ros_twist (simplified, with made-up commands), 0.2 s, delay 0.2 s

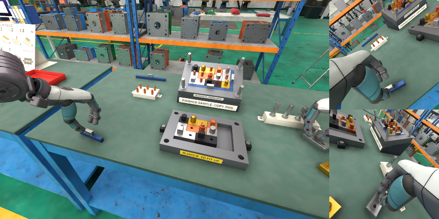R 769 -376 39, 0 0 -100, 65 76 0, 6, tips 21 41 153, 34 68 154, 9 67 154. L 552 393 67, 0 0 -100, -99 16 0, 27, tips 21 -34 153, 34 -82 155, 9 -82 154. Base. Camera 260 25 425, 76 23 -61, 29 -96 0

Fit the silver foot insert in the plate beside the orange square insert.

right_twist: {linear: {x: -0.011, y: 0.045, z: 0.109}, angular: {x: 0.00, y: 0.00, z: -0.09}}
right_gripper: {position: 0.000}
right_thumb: {thumb_x: -0.002, thumb_y: 0.009, thumb_z: 0.000}
right_index: {index_x: 0.000, index_y: 0.000, index_z: 0.000}
right_middle: {middle_x: 0.000, middle_y: 0.000, middle_z: 0.000}
left_twist: {linear: {x: 0.000, y: 0.000, z: 0.000}, angular: {x: 0.00, y: 0.00, z: 0.00}}
left_gripper: {position: 0.028}
left_thumb: {thumb_x: 0.000, thumb_y: 0.000, thumb_z: 0.000}
left_index: {index_x: 0.000, index_y: 0.000, index_z: 0.000}
left_middle: {middle_x: 0.000, middle_y: 0.000, middle_z: 0.000}
cmd_vel: {linear: {x: 0.000, y: 0.000}, angular: {z: 0.00}}
